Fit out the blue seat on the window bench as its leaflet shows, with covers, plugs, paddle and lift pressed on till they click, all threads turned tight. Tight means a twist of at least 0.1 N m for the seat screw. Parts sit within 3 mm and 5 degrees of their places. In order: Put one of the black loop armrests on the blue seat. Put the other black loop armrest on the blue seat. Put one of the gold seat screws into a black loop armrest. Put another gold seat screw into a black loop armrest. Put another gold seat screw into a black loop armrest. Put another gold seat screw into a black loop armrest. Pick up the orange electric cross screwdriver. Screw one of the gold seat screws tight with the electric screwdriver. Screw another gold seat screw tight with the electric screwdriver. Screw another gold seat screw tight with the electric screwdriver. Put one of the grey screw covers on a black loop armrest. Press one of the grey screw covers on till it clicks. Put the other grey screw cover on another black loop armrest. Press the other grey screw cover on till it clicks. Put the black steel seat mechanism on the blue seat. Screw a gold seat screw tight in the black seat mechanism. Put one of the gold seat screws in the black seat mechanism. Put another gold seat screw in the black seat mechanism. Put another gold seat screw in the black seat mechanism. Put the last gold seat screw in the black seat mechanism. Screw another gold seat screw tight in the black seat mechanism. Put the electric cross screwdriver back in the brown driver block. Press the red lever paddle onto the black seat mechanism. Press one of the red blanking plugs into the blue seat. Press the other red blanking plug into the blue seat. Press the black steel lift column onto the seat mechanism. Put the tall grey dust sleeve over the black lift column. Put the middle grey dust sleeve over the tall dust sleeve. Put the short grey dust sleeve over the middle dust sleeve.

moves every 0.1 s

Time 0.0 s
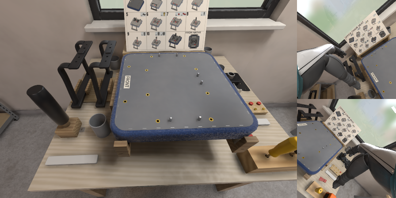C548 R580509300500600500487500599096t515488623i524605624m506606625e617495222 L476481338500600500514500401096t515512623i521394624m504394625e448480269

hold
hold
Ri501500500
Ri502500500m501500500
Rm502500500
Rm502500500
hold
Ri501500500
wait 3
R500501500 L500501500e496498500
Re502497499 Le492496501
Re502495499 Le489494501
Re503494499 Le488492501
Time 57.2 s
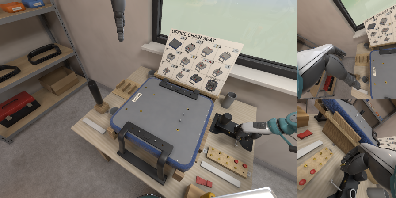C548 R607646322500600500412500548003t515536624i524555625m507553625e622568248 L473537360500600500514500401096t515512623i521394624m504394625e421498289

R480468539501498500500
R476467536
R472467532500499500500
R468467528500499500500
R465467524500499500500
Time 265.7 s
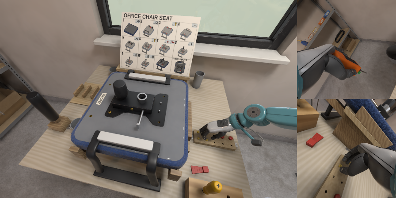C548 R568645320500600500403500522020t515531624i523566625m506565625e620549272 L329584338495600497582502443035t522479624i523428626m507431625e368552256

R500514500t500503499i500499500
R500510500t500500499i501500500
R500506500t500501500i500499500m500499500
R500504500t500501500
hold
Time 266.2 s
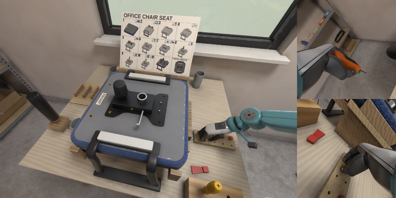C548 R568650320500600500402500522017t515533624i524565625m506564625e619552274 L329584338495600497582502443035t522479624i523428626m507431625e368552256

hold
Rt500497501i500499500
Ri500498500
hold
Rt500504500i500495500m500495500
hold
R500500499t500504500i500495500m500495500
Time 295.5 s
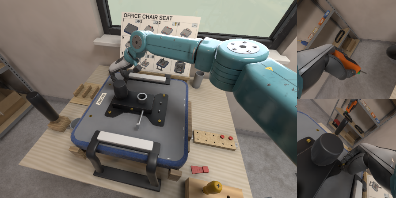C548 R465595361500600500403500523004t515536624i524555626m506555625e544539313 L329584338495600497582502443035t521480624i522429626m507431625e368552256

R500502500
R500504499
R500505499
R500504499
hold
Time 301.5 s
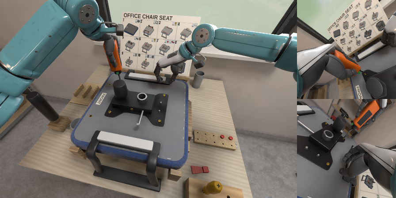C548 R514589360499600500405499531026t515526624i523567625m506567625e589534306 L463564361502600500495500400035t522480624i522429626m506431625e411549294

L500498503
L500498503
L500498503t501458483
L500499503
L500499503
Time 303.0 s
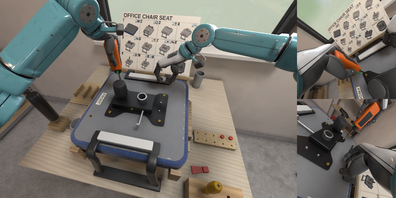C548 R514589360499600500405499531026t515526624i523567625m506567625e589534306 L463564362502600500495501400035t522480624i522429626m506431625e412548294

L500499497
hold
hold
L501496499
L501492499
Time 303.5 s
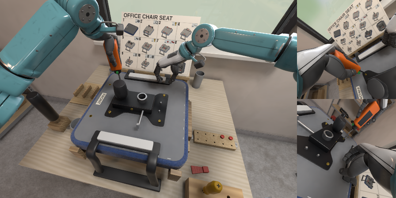C548 R514589360499600500405499531026t515526624i523567625m506567625e589534306 L463563361502600500495501400035t522480624i522429626m506431625e412548294

L500490500
L500490500
hold
hold
hold
hold
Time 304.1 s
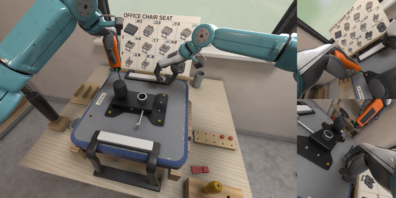C548 R514589360499600500405499531026t515526624i523567625m506567625e589534306 L463560361502600500495500400035t522480624i522429626m506431625e412546294

L500505499501499501500
L501511498501499503500
L502514498501500504500
L502513499501500503500
L501514499501500502500
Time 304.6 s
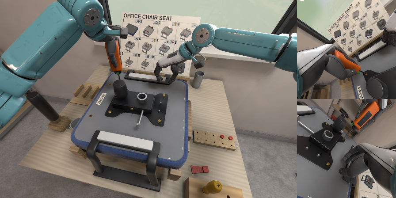C548 R514589360499600501405499531026t515526624i523567625m506567625e589535306 L464564361498600503496503400035t522480624i522429625m506431624e412549294

L500515500
L499515501t499457482i499523492m499518492
hold
hold
hold
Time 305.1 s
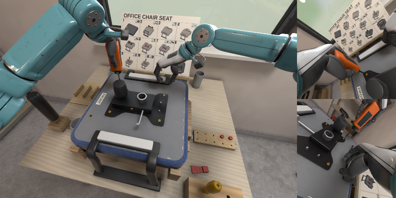C548 R514589360499600500405499531026t515526624i523567625m506567625e589535306 L464564361497600504495504400035t520479624i523428625m505431624e412549294

hold
L498512500
L498511501
L499510501
hold
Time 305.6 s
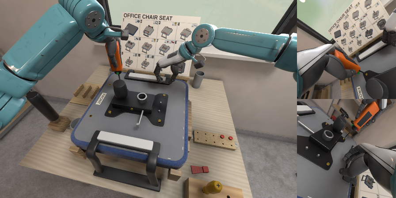C548 R514589360499600500405499531026t515526624i523567625m506567625e589535306 L464565361497600504495504400035t520479624i523429625m505431624e412549294

hold
hold
hold
L500508500
hold
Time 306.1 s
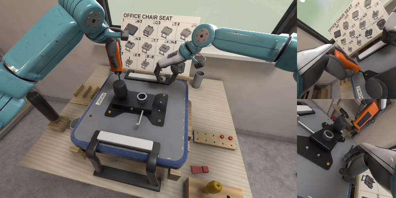C548 R514589360499600500405499531026t515526624i523567625m506567625e589534306 L464565361497600504495503400035t520480624i523429625m505431624e412549294

L498509500
hold
hold
L500509500
hold
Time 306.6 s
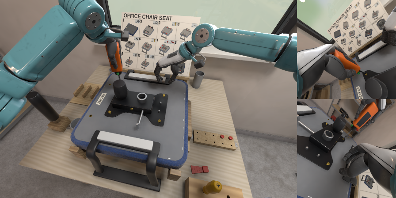C548 R514589360499600500405499531026t515526624i523567625m506567625e589535306 L464565361497600504495503400035t520480624i523429625m505431624e412550294

hold
L499509501
hold
hold
L498509500
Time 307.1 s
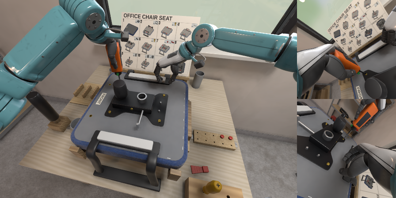C548 R514589360499600500405499531026t515526624i523567625m506567625e589535306 L464565361497600504495504400035t520479624i523429625m505431624e412550294

hold
hold
hold
L499508500
L499508500499500501500
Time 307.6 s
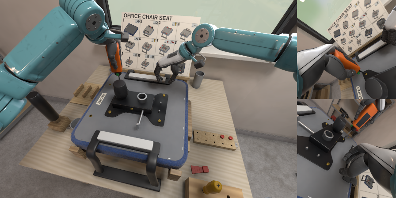C548 R514589360499600500405499531026t515526624i523567625m506567625e589534306 L464566361497600504496503400035t520479624i523428625m505431624e412550294

hold
hold
hold
hold
L500508500
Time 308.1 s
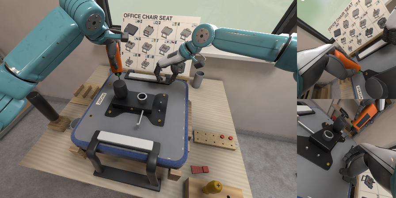C548 R514589360499600500405499531026t515526624i523567625m506567625e589534306 L463566361497600503497503400034t524480624i522428625m505432624e412550294

Lt496458483i499524493m500517493
L501509500
hold
Lt492458483
hold
hold
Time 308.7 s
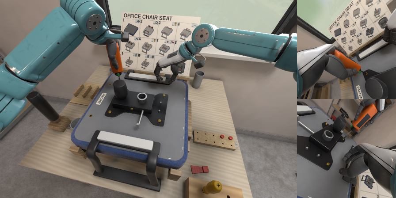C548 R514589360499600500405499531026t515526624i523567625m506567625e589535306 L463566361497600503498503400034t526480624i523428625m505433624e412550294

hold
Lt491458483
L501508500
hold
Lt490458483
hold
L501506500499500500500
L501501500499494500500t489458483
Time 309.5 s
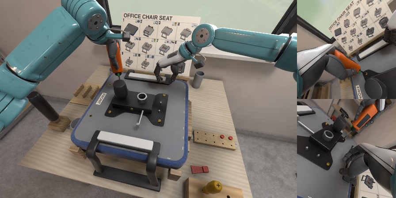C548 R514589360499600500405499531026t515526624i523567625m506567625e589534306 L464566361497600503501503400034t524480624i523428625m505432624e413550294

L501497500499489501500
L500495499500485501500e507486504
L500494499500483500500e505481504
L499493499500484500500e506480504
L500493499500484500500m500521491e508481504
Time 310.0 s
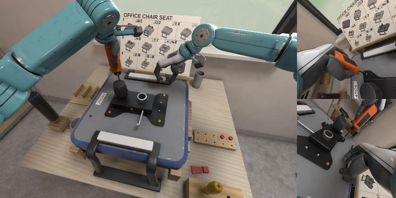C548 R514589360500600500405499531026t515526624i523567625m506567625e589534305 L464565361496600502529503404035t512479624i524429625m506428625e416544295

L501494499500484501500e510481503
L501499499499488501500t507459484i497522493m499523490e510488503
L500500500499494500500
Lt511459484i497521493m499524490
hold
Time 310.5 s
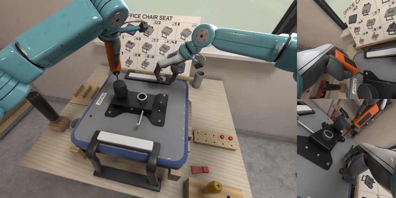C548 R514589360500600500405499531026t515526624i523567625m506567625e589534306 L464564360496600501543502410035t511479624i524430625m507428625e420539297

Lt510459484
L500498500
L500494500t510458483e499493500
L499488499500501500500e498487500
L496482496501506500500e488484497
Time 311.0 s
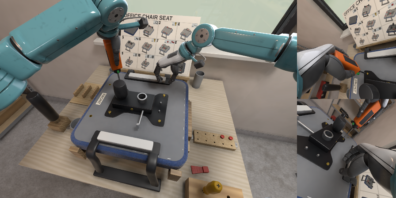C548 R514589360499600500405499531026t515526624i523567625m506567625e589534306 L463561360496600501542502409035t516480624i525430625m507429625e419537297

L492478492501511500500e481486495
L488478488500515500500t507457483i496523493m498522491e474492492
L486480486500517499500e471496490
L484480484500518499500e469496488
L483478480500518499500
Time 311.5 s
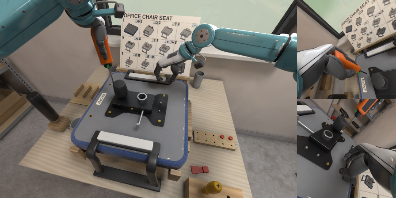C548 R514589360499600500405499531026t515526624i523567625m506567625e589534306 L457551353497600503514503401035t521480624i523429626m506431625e406532292

L484479471500518499500
L487484462500517499500
L495499457500512499500
L505514456500506499500
L512527463499501499500
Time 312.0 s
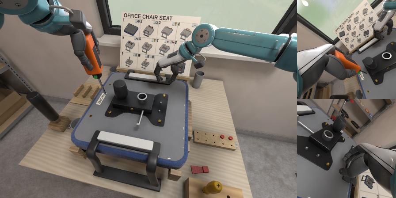C548 R514589360499600500405499531026t515526624i523567625m506567625e589534306 L454550333499600505492505400035t521480624i523429626m506431625e391535285

L514531473499497499500
L510526485
L504517494
L501508499
hold
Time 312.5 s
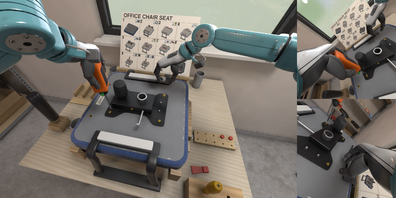C548 R514589360499600500405499531026t515526624i523567625m506567625e589534306 L457560328500600504495504400035t521480624i523429626m506431625e390542284

hold
hold
L499502500499500500500
L499508500499500501500
L499513500498500502500
L499513500498500503500
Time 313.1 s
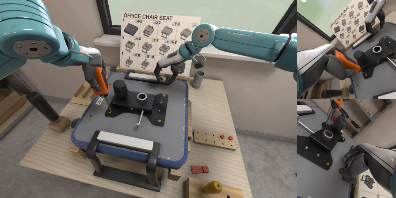C548 R514589360499600500405499531026t515526624i523567625m506567625e589534306 L457563328499600502495502400035t521480624i523429626m506431625e390543284

L499512500
L499511500
L499510500
L499512501
Lt499457483m499518492
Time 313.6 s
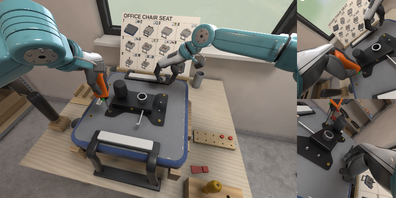C548 R514589360499600501405499531026t515526624i523567625m506567625e589535306 L456566328497600502495502400035t522480624i522430626m506432625e390545284

L500512501
L501511500
L501510498499500500500
hold
L498509497
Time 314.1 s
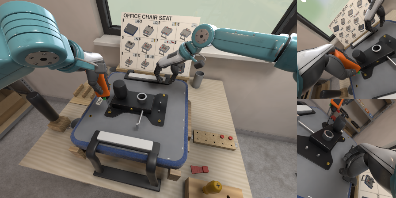C548 R514589360499600500405499531026t515526624i523567625m506567625e588535306 L457566328498600503495503400035t522480624i522429626m505431624e390545284

L497508500
L499507502
hold
Li499526492m501520492
L497508498
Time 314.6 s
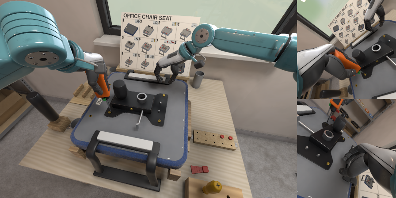C548 R514589360499600500405499531026t515526624i523567625m506567625e588535306 L457566328498600502495502400035t521480624i523429626m506431624e390545284

hold
hold
hold
L499508496
L498508498
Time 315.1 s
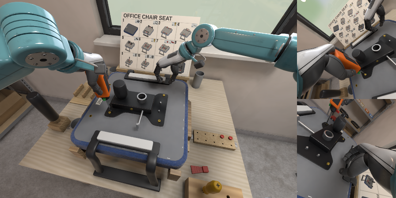C548 R514589360499600500405499531026t515526624i523567625m506567625e588535306 L457567328498600503495503400035t521479624i525429626m507430625e390545284

hold
hold
hold
Lt502458483i496524492
hold
